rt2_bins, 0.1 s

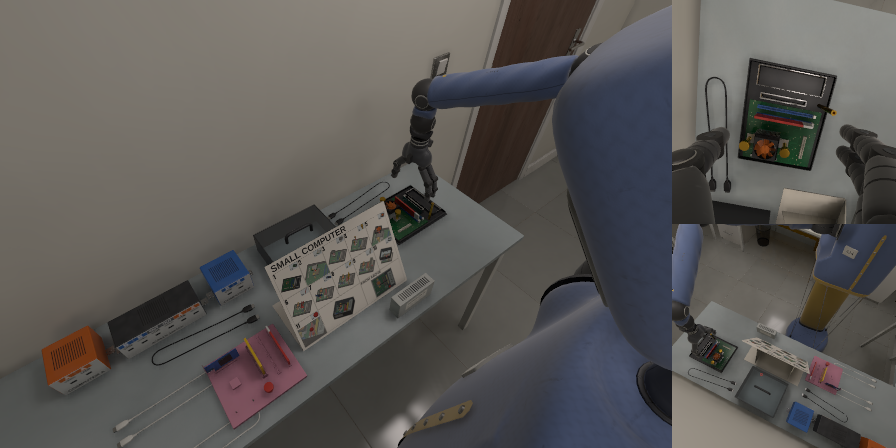R 740 -663 158, 1 0 -100, -100 -5 -1, 143, tips 0 -83 177, 15 83 178, -15 83 178. Base. Camera 135 196 1065, 52 -42 -74, -65 -76 -3

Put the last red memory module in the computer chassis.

0 127 132 146 128 126 128 8 128 128 128 128 128 128 128 128 128 128 128 128
